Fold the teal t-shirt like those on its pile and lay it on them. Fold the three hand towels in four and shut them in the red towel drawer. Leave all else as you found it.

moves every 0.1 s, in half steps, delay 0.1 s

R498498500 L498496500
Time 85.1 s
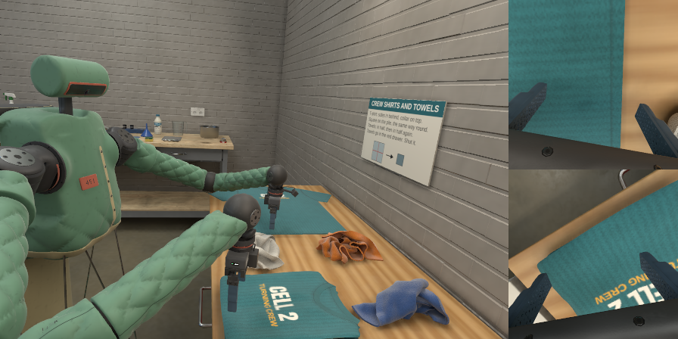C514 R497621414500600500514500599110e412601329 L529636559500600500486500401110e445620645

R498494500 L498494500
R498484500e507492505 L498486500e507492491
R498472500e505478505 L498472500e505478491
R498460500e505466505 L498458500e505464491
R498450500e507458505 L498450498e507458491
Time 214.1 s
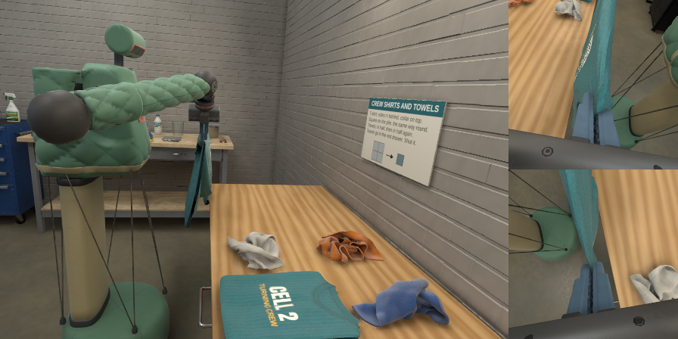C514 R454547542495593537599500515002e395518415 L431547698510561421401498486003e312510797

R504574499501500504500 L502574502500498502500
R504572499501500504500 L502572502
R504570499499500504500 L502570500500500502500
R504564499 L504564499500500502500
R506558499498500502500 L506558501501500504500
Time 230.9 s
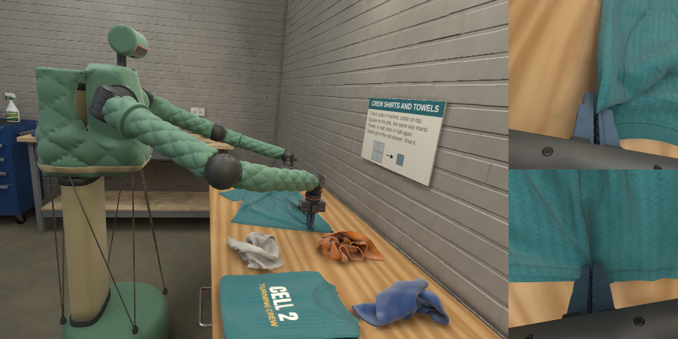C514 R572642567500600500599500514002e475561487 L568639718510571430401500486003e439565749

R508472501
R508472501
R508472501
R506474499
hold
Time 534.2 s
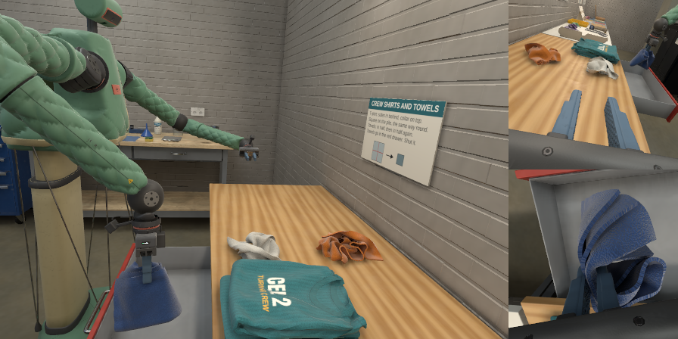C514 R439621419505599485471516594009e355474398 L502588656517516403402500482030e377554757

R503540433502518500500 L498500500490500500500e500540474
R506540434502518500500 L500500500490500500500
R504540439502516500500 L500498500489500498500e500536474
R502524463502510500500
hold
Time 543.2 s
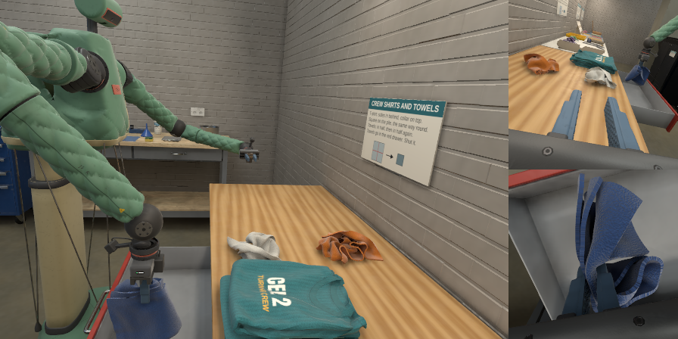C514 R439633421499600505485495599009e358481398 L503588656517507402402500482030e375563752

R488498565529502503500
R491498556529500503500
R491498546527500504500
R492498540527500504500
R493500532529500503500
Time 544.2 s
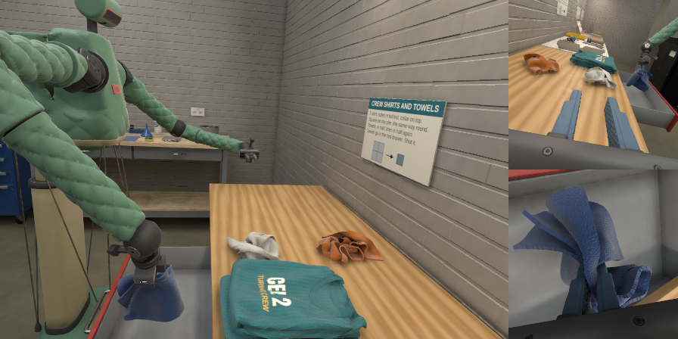C514 R436636439493588547488453587009e361488398 L503588656517507402402500482030e375563752

R499538492518500501500
R498538488516500501500
R500536486514500502500
R501530480511500502500
R502526475508500501500
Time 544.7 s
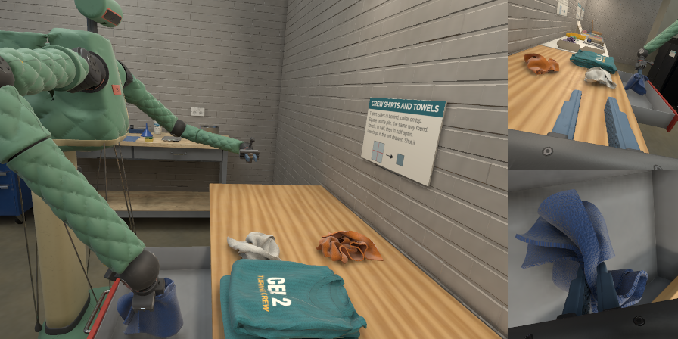C514 R436647436492581558488441580009e365499400 L503588656518507402402500482030e375563752

R502528473508500501500
R502528473508500501500
R501528471508500501500
R502528473
R502526473
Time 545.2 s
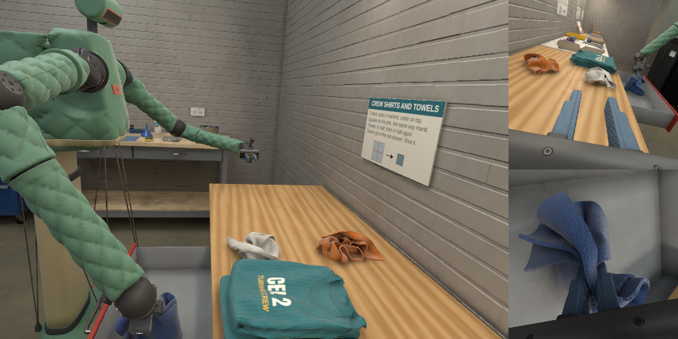C514 R437655428491577563489436576009e368509401 L503588656518507402402500482030e375563752

R502528475
R502526475
R502528477
R502526477e523540515
R500516488
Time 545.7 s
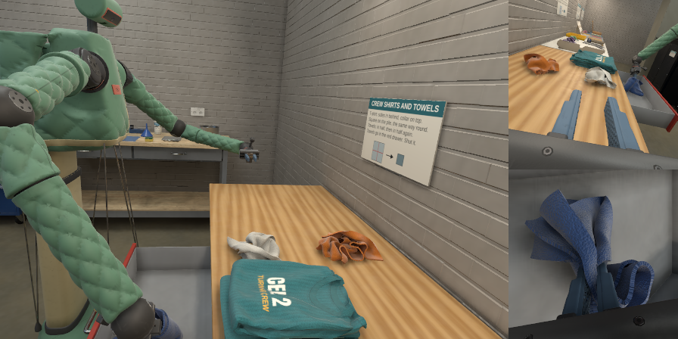C514 R438663421491577564489436576009e371517403 L503588656518507402402500482030e375563752

hold
R496496501
hold
R498496500502500502500
R498496500
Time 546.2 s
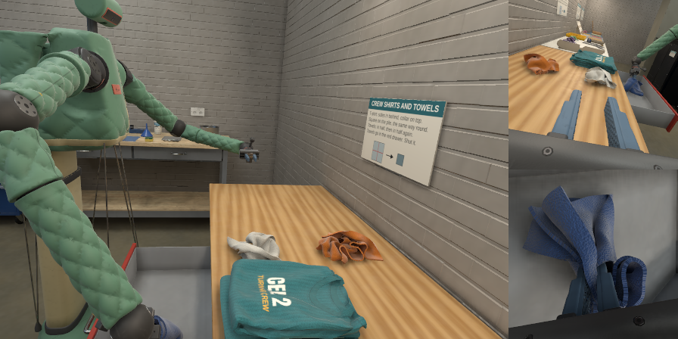C514 R438665420491577563489436576009e372519404 L503588656517507402402500482030e375563752

R498496502
hold
hold
R498498500
R499508494498500498500
R500520488492500499500
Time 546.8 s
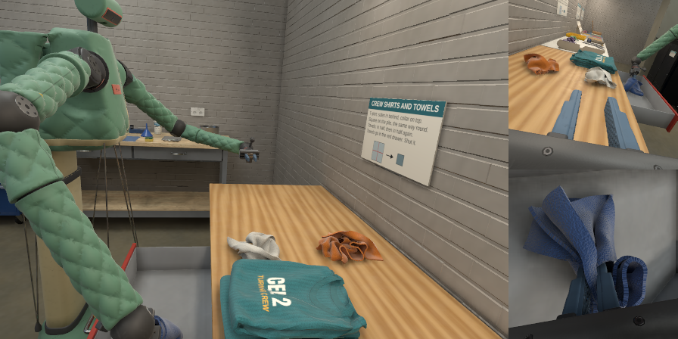C514 R439665420491577564489436576009e372520404 L503588656517507402402500482030e375563752

R500524486489500498500
R502526486489500498500
R501526484489500498500
R500524486490500500500
R498512490492500499500
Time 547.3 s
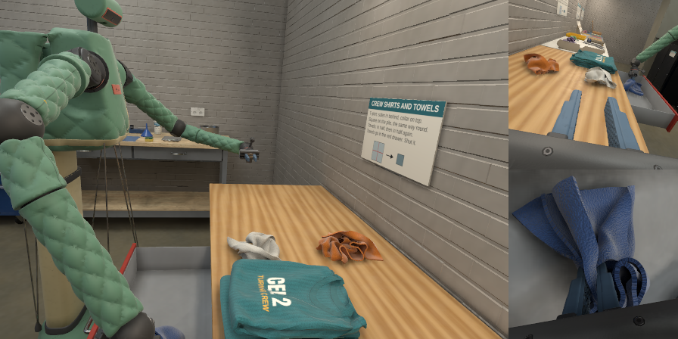C514 R439673416492582557488443581009e374523406 L503588656517507402402500482030e375563752

hold
R498498500
hold
hold
hold
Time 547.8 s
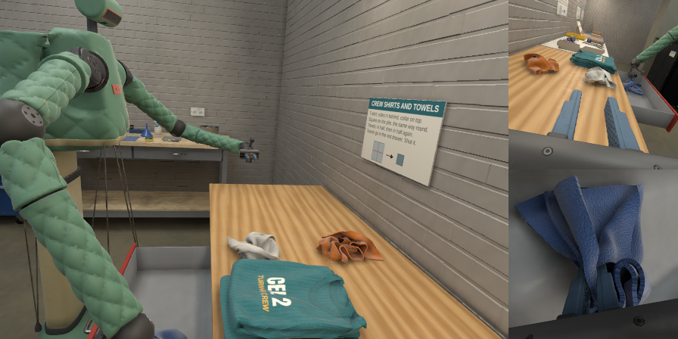C514 R439674415492584554488445583009e374524406 L503588656517507402402500482030e375563752

R498498502500500500514
R498496500500498500506
hold
hold
R498496502500500500497
hold
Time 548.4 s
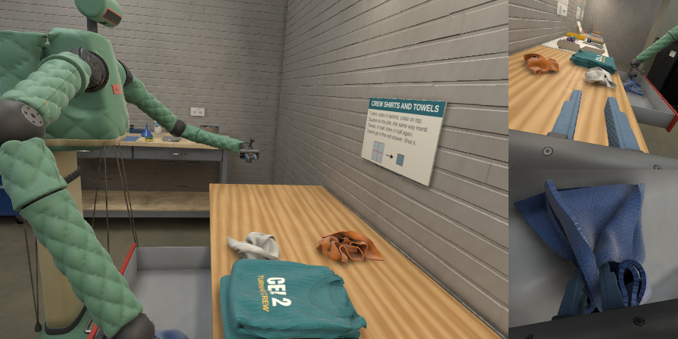C514 R439674414492584554487446583016e374524406 L503588656517507402402500482030e375563752

R498494502500500500516
R498492500
R498490498
R499484492496500499500
R500474486489500498500
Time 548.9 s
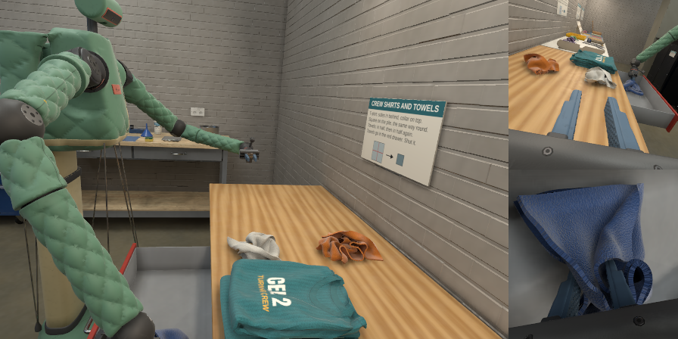C514 R439674414492584554488446583030e374523406 L503588656517507402402500482030e375563752

R503460479488500498500
R502450475488500498500
R500444478488500498500
R499444482486500498500
R500446490486500498500
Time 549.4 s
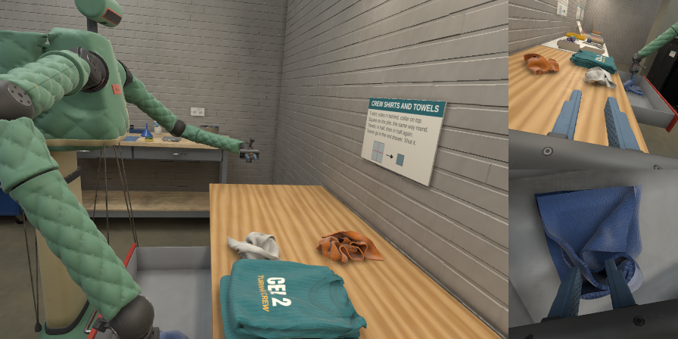C514 R440664409493589545487455588030e370512402 L503588656517507402402500482030e375563752

R499448496483500497500
R500446500481500497500
R498446502481500497500
R499444504481500497500
R497444509481500497500
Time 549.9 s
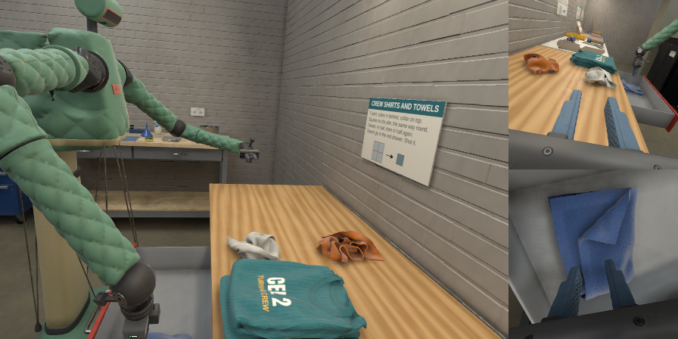C514 R440651407496595531486469594030e365498399 L503588656517507402402500482030e375563752

R498442512479500497500
R496442515481500497500
R495440517481500497500
R493444521482500499500
R496464515
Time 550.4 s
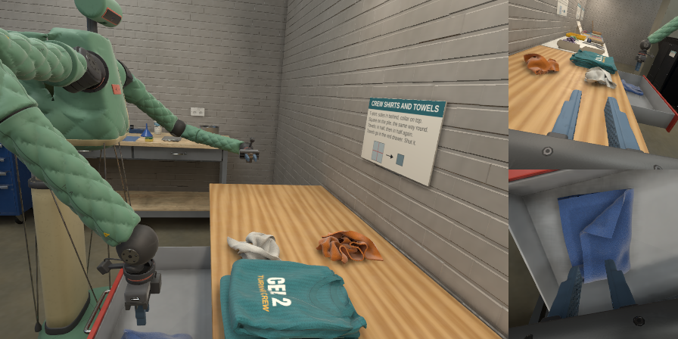C514 R440637410498599513485486598030e359485398 L503588656517507402402500482030e375563752

hold
R498496502500500500500
hold
hold
hold
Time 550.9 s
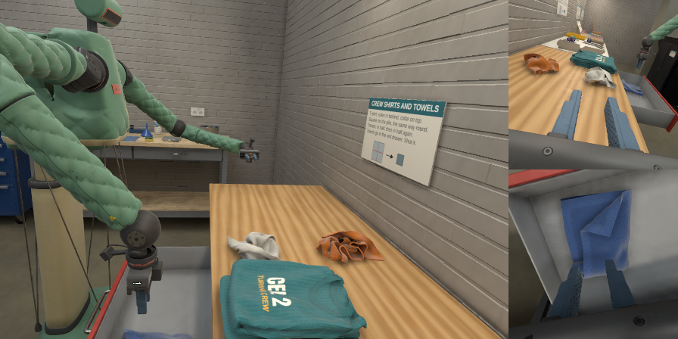C514 R440633412498600509485491599030e358482398 L503588656517507402402500482030e375563752

hold
hold
R496496503
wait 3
R496510515498516500500
R495524529496530501505
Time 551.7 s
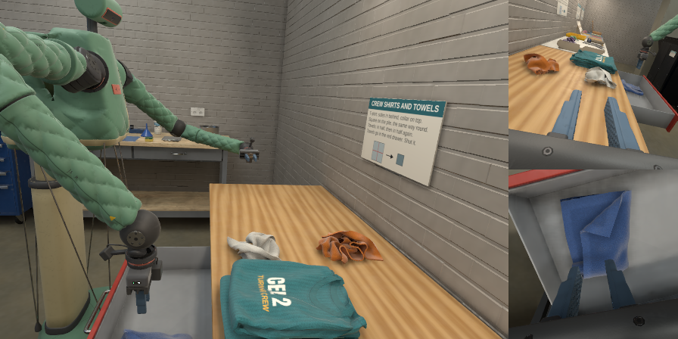C514 R440632412498600509485491599030e357482398 L503588656517507402402500482030e375563752

R496534535496538501500
R497532531496538501500
R495532531496538501497
R495532529496538501500
R494532527494538501500
